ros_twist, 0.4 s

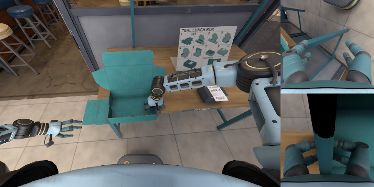R 422 -82 779, 1 0 -100, -10 100 0, 3, tips 19 -11 106, 19 8 106, -19 8 106, -19 -11 106. L 308 401 720, 22 -61 -76, -26 72 -65, 90, tips 19 53 131, 19 -53 131, -19 -53 131, -19 53 131. Base. Head 0 54. Camera 123 2 1353, 58 0 -81, 0 -100 0

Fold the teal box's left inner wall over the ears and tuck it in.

right_twist: {linear: {x: 0.000, y: 0.000, z: 0.000}, angular: {x: 0.00, y: 0.00, z: 0.00}}
right_gripper: {position: 0.000}
right_thumb: {thumb_x: 0.000, thumb_y: 0.000, thumb_z: 0.000}
right_index: {index_x: 0.000, index_y: 0.000, index_z: 0.000}
right_middle: {middle_x: 0.000, middle_y: 0.000, middle_z: 0.000}
right_ring: {ring_x: 0.000, ring_y: 0.000, ring_z: 0.000}
left_twist: {linear: {x: 0.002, y: 0.000, z: 0.000}, angular: {x: 0.00, y: 0.00, z: 0.00}}
left_gripper: {position: 0.090}
left_thumb: {thumb_x: 0.000, thumb_y: 0.000, thumb_z: 0.000}
left_index: {index_x: 0.000, index_y: 0.000, index_z: 0.000}
left_middle: {middle_x: 0.000, middle_y: 0.000, middle_z: 0.000}
left_ring: {ring_x: 0.000, ring_y: 0.000, ring_z: 0.000}
cmd_vel: {linear: {x: 0.000, y: 0.000}, angular: {z: 0.000}}
head: {pan: 0.00, tilt: 0.00}
